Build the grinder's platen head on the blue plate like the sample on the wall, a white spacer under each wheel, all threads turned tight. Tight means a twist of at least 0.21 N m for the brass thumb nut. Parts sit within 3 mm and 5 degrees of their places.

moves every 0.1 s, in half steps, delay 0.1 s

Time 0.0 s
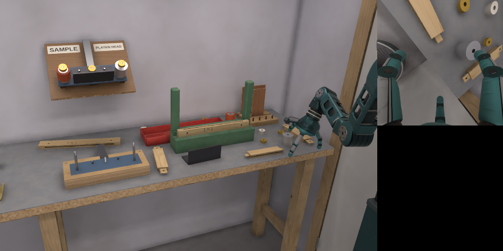C526 R628674573497592538565473571148t500416653i573542653m427542653e644625498

hold
R503498494499506501500t500506500i495497500m505497500
R506498486499516504500t500512500i490494500m510494500
R513492470503522508500t500511500i490494500m510494500
R524482453510522510500t500509500i491495500m509495500
R536472445521518510500t500506500i491495500m509495500
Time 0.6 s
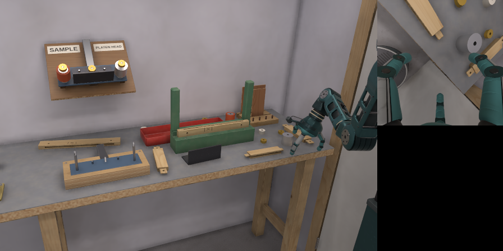C526 R632672567497591541576475560125t500429653i561535653m439535653e646628489

R538468445532510507500t500505500i491495500m509495500
R534468452537504506500t500505500i491495500m509495500
R527472462533502504500t500507500i491495500m509495500
R517482477521502501500t500508500i490494500m510494500
R506494492t500508500i490494500m510494500
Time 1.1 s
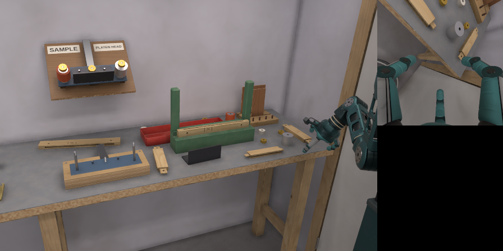C526 R640664556495576564581465548097t500439653i547527653m453527653e644629464

Rt500508500i490494500m510494500
Rt500508500i490494500m510494500
Rt500508500i489494500m511494500
Rt500509500i491495500m509495500
Rt500512500
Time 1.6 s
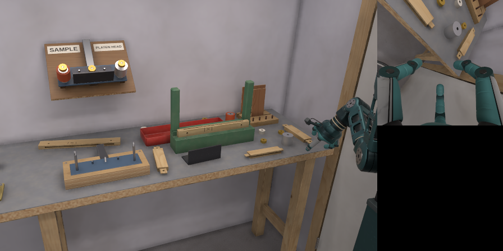C526 R640664556496576565580464547065t500452653i532519653m468519653e644629464

Rt500512500 B500500507
Rt500503499i496497499m504497499 B500500519
Rt500510497i485492495m515492495 B500500534
Rt500505500i500500499m500500499 B500500547
R497500500t500509498i493496497m507496497 B500500558
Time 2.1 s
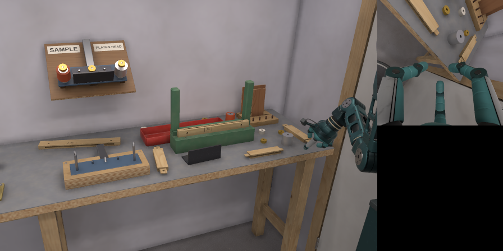C526 R630664554490576564576464555039t500467651i522512650m478513650e643629463

Rt500500501i507504502m493504502 B500500565
B500500570
B500500572
B500500571
B500500568
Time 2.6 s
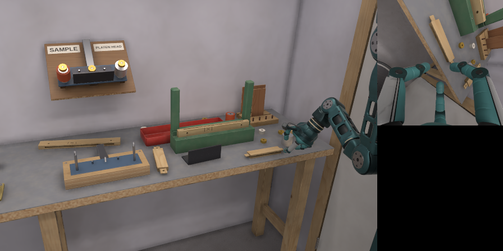C526 R604664546473576559559464573048t500467652i528516652m472516652e640629461

B500500561
B500500551
B500500538
B500500524
B501500511
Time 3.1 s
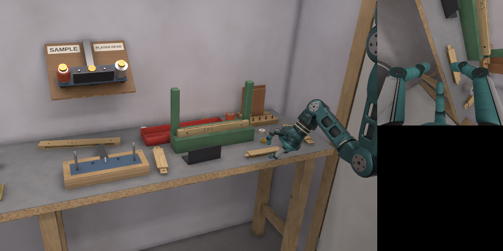C526 R588664536464576554545464582049t500467652i528516652m472516652e639629459

R503500500 B507500504
R501500501 B519500506
B533500513
B545501519
B554501522
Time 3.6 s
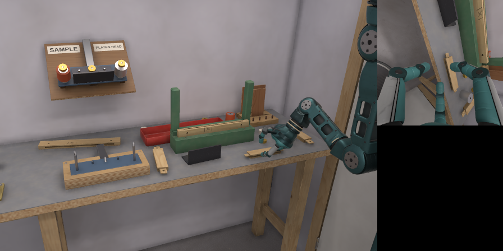C526 R577664543461576552542464583049t500467652i528516652m472516652e629629468

B558501523
B559501523
B555501523
B548501520
B538501515
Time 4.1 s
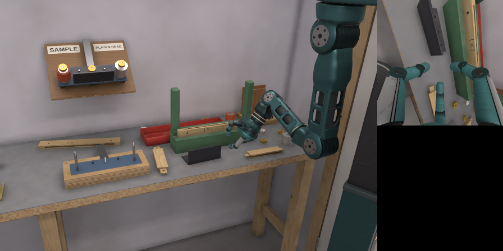C526 R547664558457576548535464587049t500467652i528516652m472516652e607629488

B525500509
B511500503
hold
hold
hold
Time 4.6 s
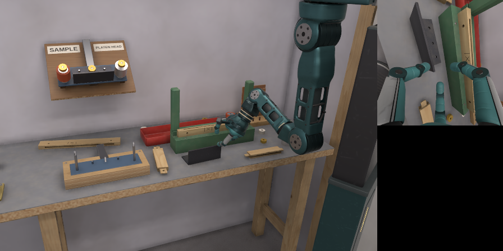C526 R541664561456576548533464587049t500467652i528516652m472516652e601629492

hold
R496502504
hold
hold
hold
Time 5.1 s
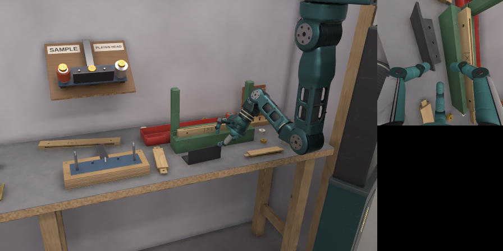C526 R541664561456576548533464587049t500467652i528516652m472516652e601629492

hold
R523492509504506499500
R545486520507512496500
R566484533509518494500
R582486546509522492500
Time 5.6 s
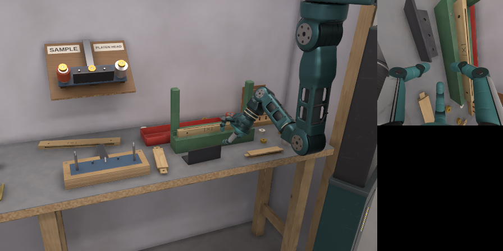C526 R550662565462575554539460583049t500467652i528516652m472516652e602629489

R589492561510524490500
R593496574511526489500
R592500581510526490500
R589498584507524493500
R587500588504518499500
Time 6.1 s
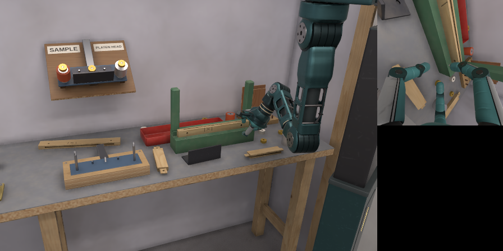C526 R575660585481572567553450569049t500467652i528516652m472516652e598629496

R585502591501512501500
R576508594497506503500
R565514596493498504500
R546520592487492507500
R531524585484488507500
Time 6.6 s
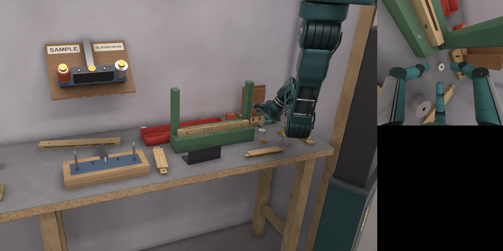C526 R594663610479574564556456570049t500467652i528516652m472516652e603626523

R520528574483486506500
R512528561484484504500
R507526547487486504500
R504522535490490504500
R503518523493494504500
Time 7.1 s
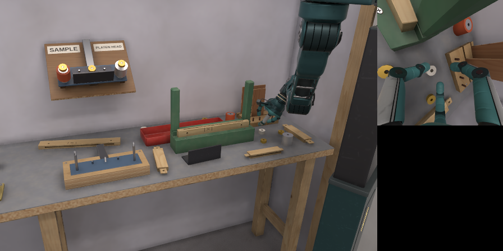C526 R598671626468580550548468582049t500467652i528516652m472516652e609614547

R501516513496496501500
R500512506497498500500
R499510501
hold
hold
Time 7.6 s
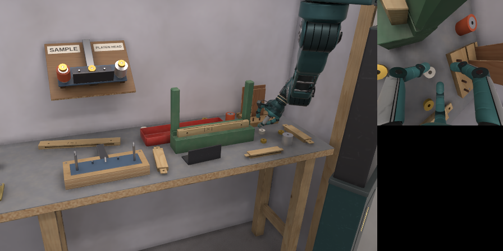C526 R598674628466581548547471583049t500467652i528516652m472516652e610610552

hold
R508498503496512504500
R517496506491524508500
R521496507487536507500
R518496507484544504500
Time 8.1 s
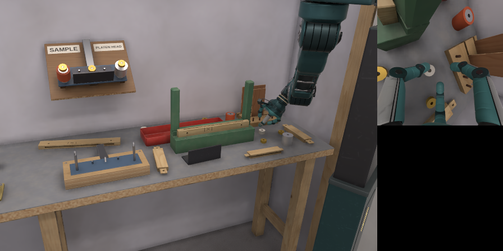C526 R601673629471583548561477576049t500467652i528516652m472516652e612610552

R511496506484550501500
R506498506484552499500
R494500503484552496500
R489502500487550493500
R486506497492546491500
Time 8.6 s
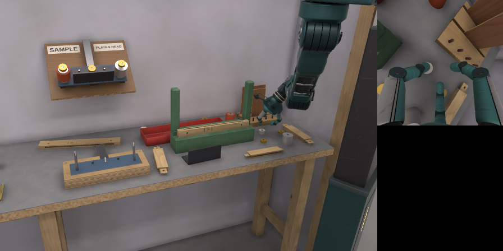C526 R602673630496590544590484541049t500467652i528516652m472516652e607614547

R483506494496540490500
R483506494500530492500
R487506496501522493500
R494508497501512496500
R499508499
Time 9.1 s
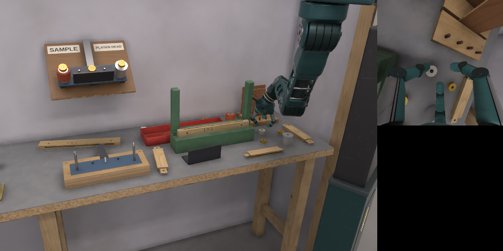C526 R599675629513590542596478517049t500467652i528516652m472516652e602618542

R500506500
hold
hold
hold
R501510501
R503522503
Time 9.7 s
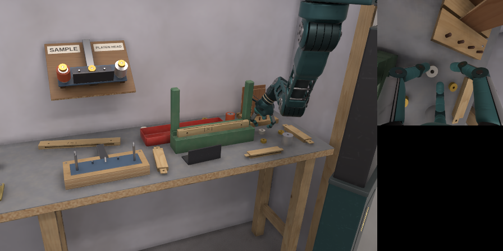C526 R599676629513590542596478517049t500467652i528516652m472516652e602617542

R503528503
R500528500
R500524500
R500518500t500502500i498499500m502499500
R500510500t500508500i493496500m507496500
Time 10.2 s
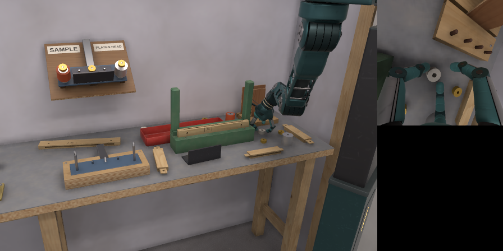C526 R599683629513590542596478517049t500467652i528516652m472516652e602617543

R500506500t500511500i490494500m510494500
Rt500501500i498499500m502499500
Rt500505498i493496497m507496497
Rt500509496i489494495m512493494
Rt500512495i486492493m515492493
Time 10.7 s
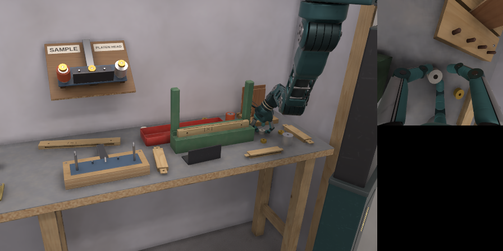C526 R599684629513590542596478517031t500475652i519511651m479512652e602617544

Rt500511496i491495496
Rt500511496i495497498
hold
hold
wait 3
R500498500
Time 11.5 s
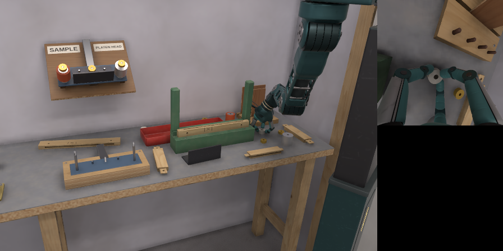C526 R599684629513590542596478517020t500476652i507504646m480512651e602617543

R500490500
R501478499
R507464496503502506500
R513452490508504514500
R520446477515506527500
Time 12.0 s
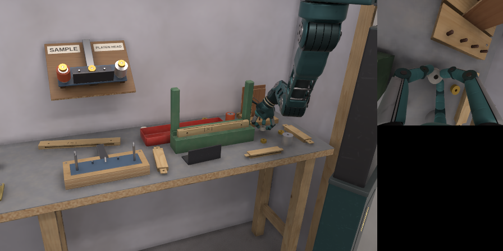C526 R601677629509589545597482515020t500476652i507504646m480512651e604619540

R521442465522506534500
R503440446527500533500
R478442432527492524500
R452450426524484510500
R431460425520480497500
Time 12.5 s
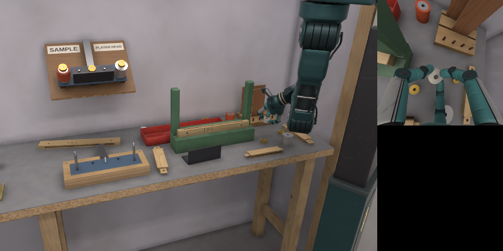C526 R598661614487577563598502518020t500476652i507504646m480512651e604627519

R417470425517478489500
R411474428516478485500
R408476430513476484500
R407476435509474486500
R404476437506472489500
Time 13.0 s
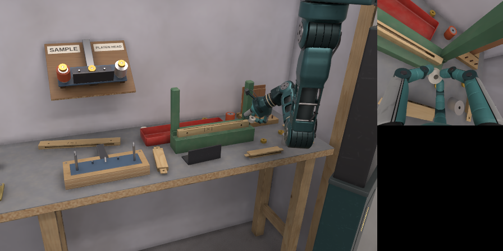C526 R573653595482570569591486538020t500476652i507504646m480512651e598629499

R401478443501472493500
R398478449499470499500
R396478454496468504500
R394480459494466506500
R393482460493464504500
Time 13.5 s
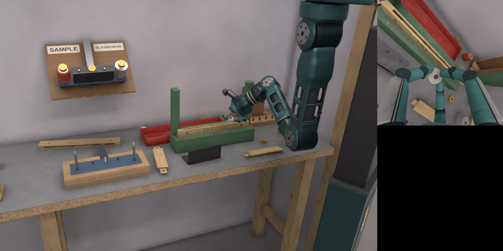C526 R545647580465571561577484562020t500476652i507504646m480512651e598629499

R393484460494464503500
R396486460497466500500
R401488463499468499500
R410488466500470497500
R428490470500476497500
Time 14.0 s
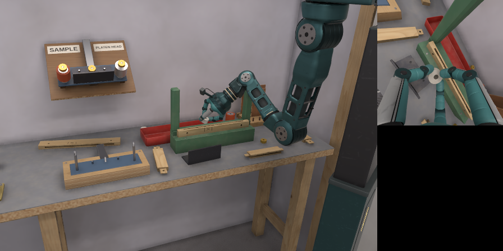C526 R517643569449573546554485583020t500476652i507504646m480512651e590628510

R448492479500482500500
R472496489
hold
hold
hold
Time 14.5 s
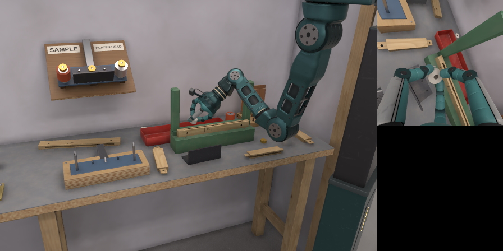C526 R509642566446573542548485587020t500476652i507504646m480512651e587628512

R500502500
R500510500e500510500
R500526500e499526501
R500540500e500540500
R500548500e501544499
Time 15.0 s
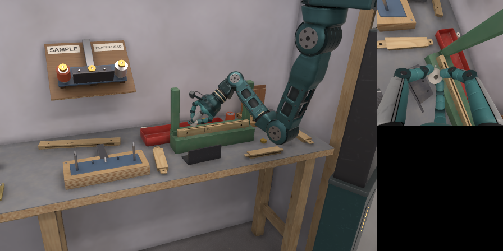C526 R509648566446573542548485587020t500476652i507504646m480512651e587633512

R500550500e501544499
R500544500e500542500
R500530500e496540504
R500512500
hold
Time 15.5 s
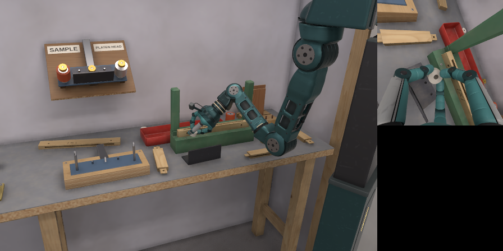C526 R509657566446573542548485587020t500476652i507504646m480512651e587643512

hold
hold
hold
R479492490503492500500
R455482480506482500500
R432474474504474499500
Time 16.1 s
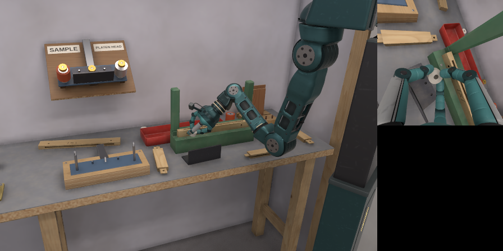C526 R506656565444572541544484588020t500476652i507504646m480512651e584642514

R412470469501472496500
R400470459500474489500
R393474449499480482500
R391478444497486477500
R393480443497490477500
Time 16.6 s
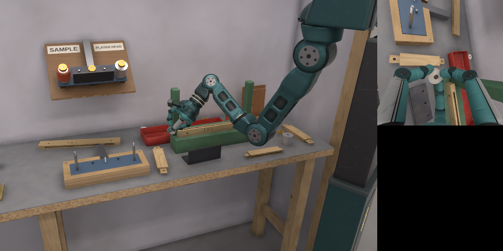C526 R481649554444578529522480596020t500476652i507504646m480512651e561632522

R397484442497490477500t500511495i501500500m513493495
R404488446497492477500
R418492454499494482500
R435494463500494486500
R455500474500496489500
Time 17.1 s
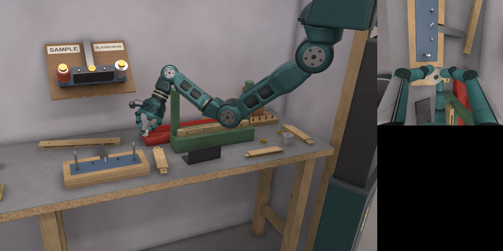C526 R455646539460588524510478597021t500477651i508505646m479512652e536614521

R470504484499498493500
R487508493
R497508500
Rt500510496m515493493
hold
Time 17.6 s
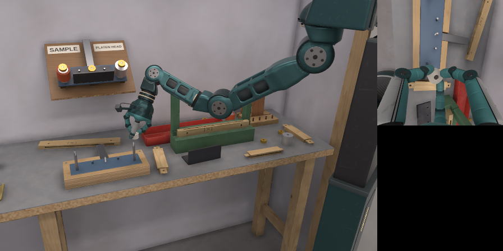C526 R450647536463590523508478597021t500477651i508505646m479512652e532610520

R500500500m515493493
Rm514493494
R500502500
R497512500
R493524499m514493494
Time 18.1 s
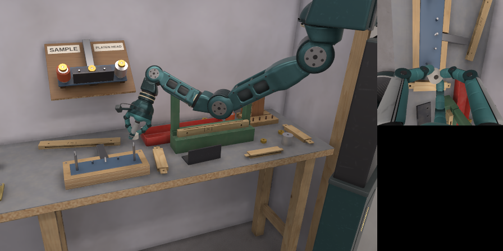C526 R449648536463590523508478597021t500477651i508505646m479512652e533610520

R493524499m514493494
R497518500m515493494
R500514500m515493494
R501514501m515493494
R500512500m515493493
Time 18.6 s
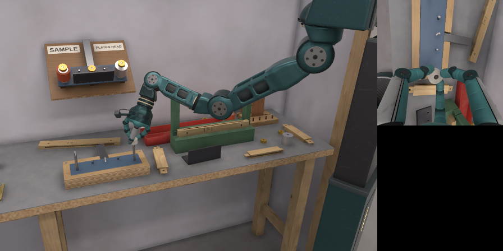C526 R449654536463590523508478597021t500477651i508505646m479512652e533610520

R500508500m515493493
R500504500m515493493
Rm515494493
Rm515494493
Rm515494494
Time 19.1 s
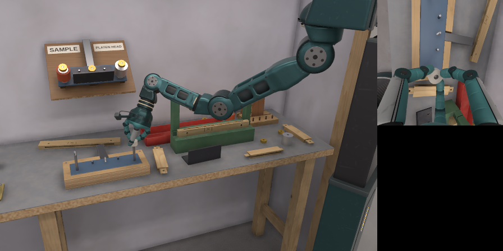C526 R448655536463590523508478597021t500476651i508505646m480512652e533611520

R501502499m514494494
R501512499m514494494
R500524500m515494493
R500532500m515494493
R500536500m515494494
R500540500m514494494
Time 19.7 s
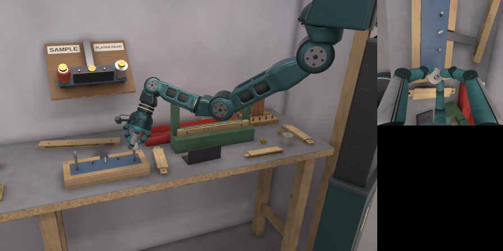C526 R449660536463590523508478597021t500477651i508505646m480512652e534612520

R500540500m515494494
R500540500m515494493
R500540500m515494493
R500530500m515494493
R500516500t500508497m511495495
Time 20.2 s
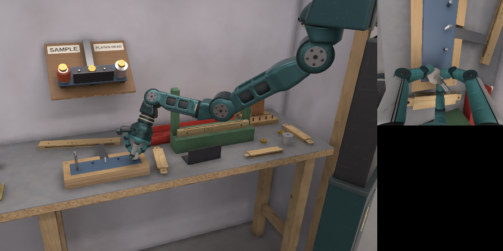C526 R449671536463590523508478597021t500476651i508505646m480512652e534612520

R500508500t500503499m504498499
R500504500t500499500m499500500
Rt500499500i501501500
Rt500498500i502501500m499501500
Rt500498500i503502501m498501500
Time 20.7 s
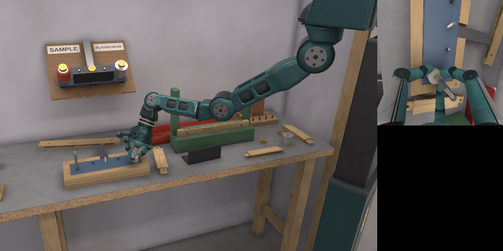C526 R449673536463590523508478597024t500474652i508505646m478513652e534612520

Rt500494500i508505502m495503500
Rt500493500i514508504m493504500
Ri515508505m495503501
Rt500496501i512507504
R500494500t500497501
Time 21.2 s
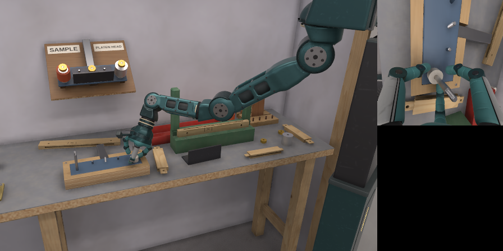C526 R449673536463590523508478597044t500467652i523513651m472516652e534612520

R500472500t500497501i504502501
R500448500t500500501
R500434500t500501500
R501426499501498501500
R504416499504492504500
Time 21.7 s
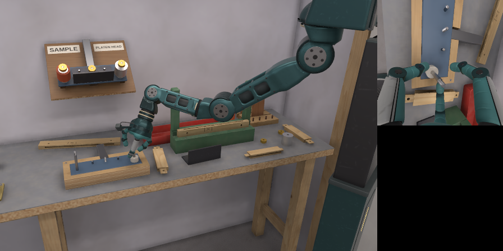C526 R449661536463590523508478597050t500466653i528516652m471517653e534612520

R508420497511482509500t500505500i498499501m504497500
R514444494520468514500t500508500i493496501m505497500
R520470492527456518500t500505500i496498500m505497499
R521488493532454519500t500505500i495497500m505497500
R521498496535456516500t500503499i496498498m504498498
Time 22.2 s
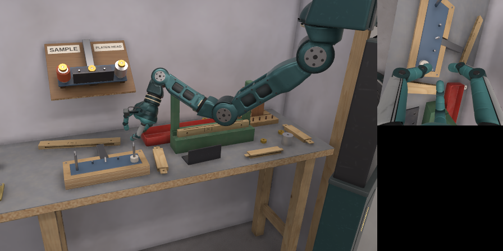C526 R452646535445580525485462591038t500473653i524514653m476514653e540619517

R523504497537456511500t500501500i499499500m501500500
R524508502540458509500t500502499i498499499m502499499
R523512506540460506500t500506498i493496497m507496497
R524512507541462502500t500501500i499499500m501499500
R525512509544462499500t500502499i497498499m503498499
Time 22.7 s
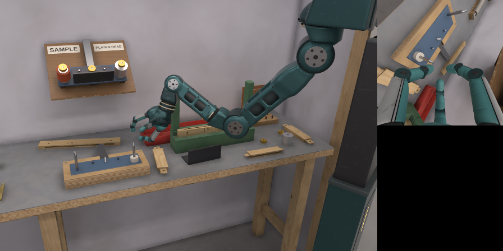C526 R458647535428565525459431560025t500478651i518510651m482510650e549628513

R527512510545464497500t500497501i503502502m497502502
R528512511545464495500t500501500i499499500m501500500
R530512513547464490500t500505499i494497498m506497498
R532510513547466487500t500499501i502501501m498501501
R535508513545466486500
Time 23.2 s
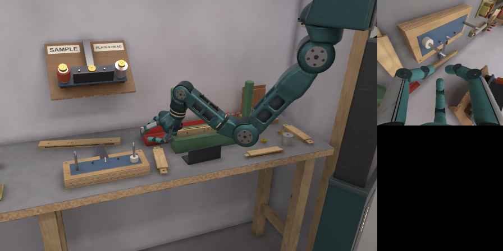C526 R465650538423558526442419509021t500480651i516509651m484509650e557633510

R538504513542468483500
R544502513543468480500m498501501
R549498510540466478500
R552494510537466475500
R555492510534468475500
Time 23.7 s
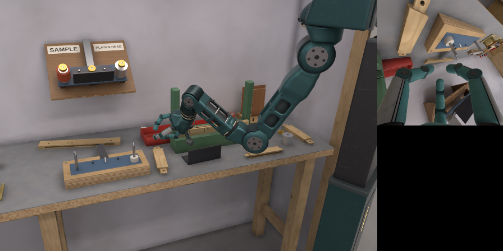C526 R477650542425562524434437459031t500476652i521512653m479512653e565637507

R558494510530466473500
R557496512527464473500
R558498513526462475500
R557502514523458477500
R555506516520456477500
